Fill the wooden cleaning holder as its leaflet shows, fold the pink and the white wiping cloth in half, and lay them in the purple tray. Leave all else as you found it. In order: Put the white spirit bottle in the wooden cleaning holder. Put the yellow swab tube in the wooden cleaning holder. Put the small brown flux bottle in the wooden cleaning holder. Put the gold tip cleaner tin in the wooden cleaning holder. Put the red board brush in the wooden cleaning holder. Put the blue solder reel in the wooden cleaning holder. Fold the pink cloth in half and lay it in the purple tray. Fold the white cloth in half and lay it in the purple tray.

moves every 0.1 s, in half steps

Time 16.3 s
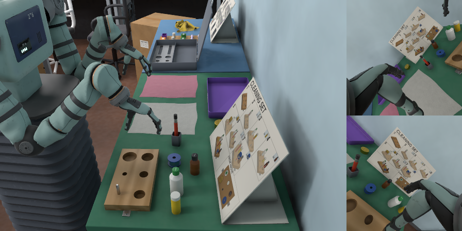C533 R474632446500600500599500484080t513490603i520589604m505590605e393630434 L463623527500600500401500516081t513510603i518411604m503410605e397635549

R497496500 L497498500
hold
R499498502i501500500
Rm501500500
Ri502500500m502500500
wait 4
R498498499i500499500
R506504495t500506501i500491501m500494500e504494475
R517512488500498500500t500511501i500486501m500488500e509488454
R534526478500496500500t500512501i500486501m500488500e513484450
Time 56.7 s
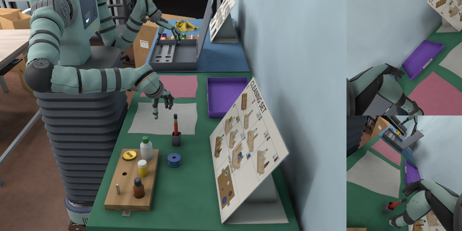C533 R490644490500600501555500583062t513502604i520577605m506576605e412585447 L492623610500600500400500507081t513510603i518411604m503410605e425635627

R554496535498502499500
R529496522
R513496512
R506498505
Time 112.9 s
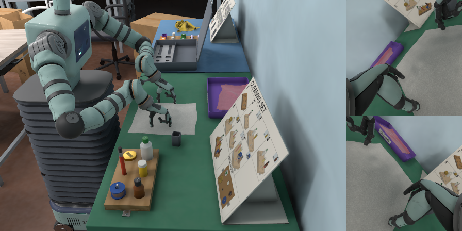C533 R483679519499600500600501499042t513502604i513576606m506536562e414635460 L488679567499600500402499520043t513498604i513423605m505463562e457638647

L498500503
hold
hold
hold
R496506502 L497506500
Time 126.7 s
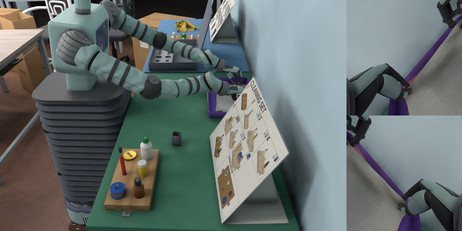C533 R575677553541591501591459502000t511533603i514545604m506538553e475630510 L578677602540591493410541516000t513468604i514455605m505462553e479635651

hold
R498496499
R500496497 L498496496
hold
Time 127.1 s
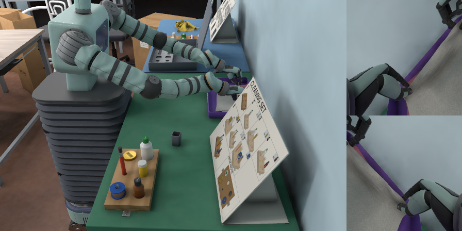C533 R575677553541591501591459502000t511533603i514545604m506538553e475630510 L578677601540591493410541516000t513468604i514455605m505462553e479635650

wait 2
R496496499
Rt502503499i500498499 L497494500t501496498i501505498
R497494498t501490502i499511502m500499504 Lt500509501i499491501m500501504
Rt501475502i498526502m500499508 L497494500t500524501i499475501m500502505
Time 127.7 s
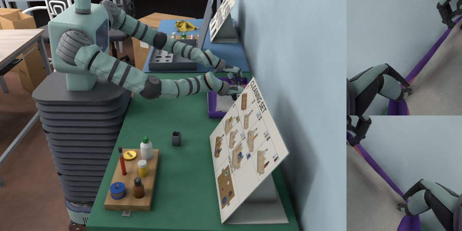C533 R575677552541591501591459502001t512530604i513549605m506537555e475630510 L578677601540591493410541516001t513471604i514452605m506463555e479635650

Rt501470501i498530501m500500506 Lt500528501i499469501m500501505
R497496500i500522500m500500503
Rm500500503 Lm500499505
R497486500 L497488500m500500504
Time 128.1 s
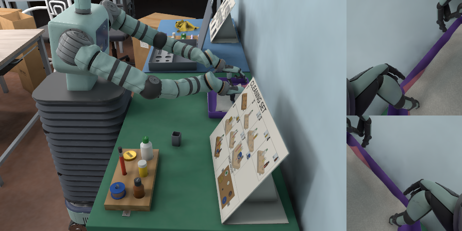C533 R575677553541591501591459502040t513503605i513575606m506536561e475630510 L578677601540591493410541516040t513496605i513424606m506463560e479635650

R496470499e508484493 L497472500
R496446499500500503500e512474481 L496444499499500502500
R494418498501500506500e515466476 L493416500501500506500e519462522
R485400496500500510500e513460470 L485400504502500511500
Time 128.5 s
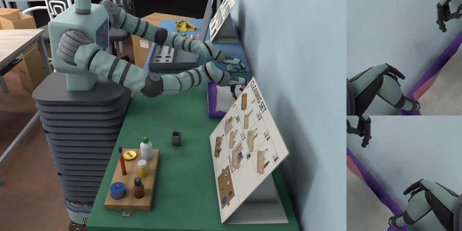C533 R574663552538592501592462502041t513502604i513576606m506536562e477625505 L578663601537592493409538516041t513497605i513424606m505464562e481631654

R472394494499500514500e512456467 L474394508502500514500
R451404488500500517500e506464459 L454406518502500517500
R429422484500500520500e496476452 L432422527503500520500
R412446481500500523500e488486449 L416444532503500522500
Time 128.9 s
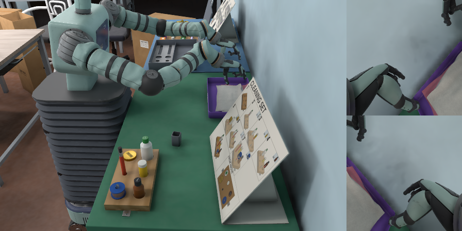C533 R562645550526597501597474502041t513502604i513576606m506536562e478618495 L566645606525597495405526517041t513497605i513424606m505464562e482622664

R400472477499500524500 L406470535505500524500
R396488475498500523500 L401488538505500524500
R396494475499500522500 L398496539503500522500
R395498476499502522500 L400498537502500521500
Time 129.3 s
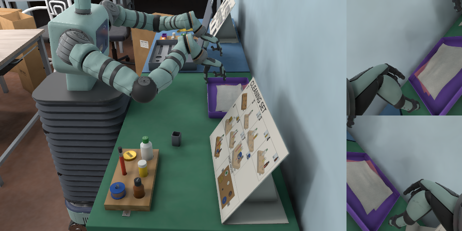C533 R539643545511599500599489503041t513502604i513576606m506536562e472618484 L544643614510599498402510518041t513497605i513424606m505464562e476620677

R395500476500502520500 L401498538503500520500
R412500481500500517500 L418498533504500515500
R438498486499500512500 L440498523502498511500
R464500491 L466498512
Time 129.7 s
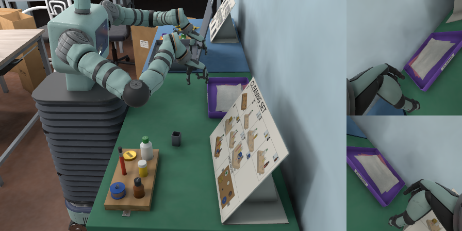C533 R522643541502600500600498502041t513502604i513576606m506536562e467617475 L528643621501600500402502517041t513497605i513424606m505464562e469616688

L486500505
R496500499500500503500 L497500500500500503500
hold
R498496499
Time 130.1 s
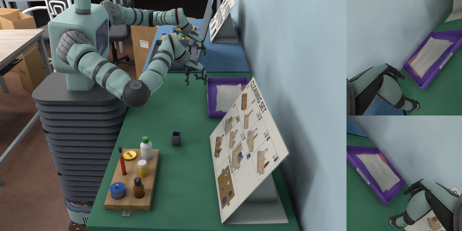C533 R522643541500600500600500502041t513502604i513576606m506536562e467617474 L528643621500600500402500517041t513497605i513424606m505464562e468616688

hold
hold
L497496500
hold
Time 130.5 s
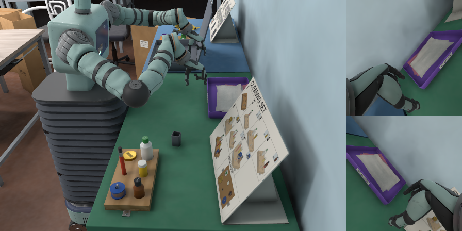C533 R522643541500600500600500502041t513502604i513576606m506536562e467617474 L528643621500600500402500517041t513497605i513424606m505464562e468616689

hold
hold
hold
hold
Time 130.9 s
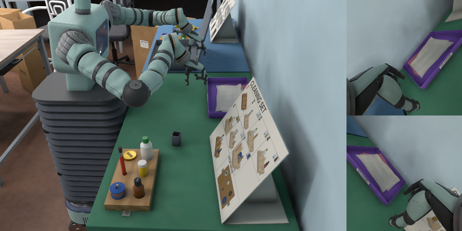C533 R522643541500600500600500502041t513502604i513576606m506536562e467617474 L528643621500600500402500517041t513497605i513424606m505464562e468616689

done
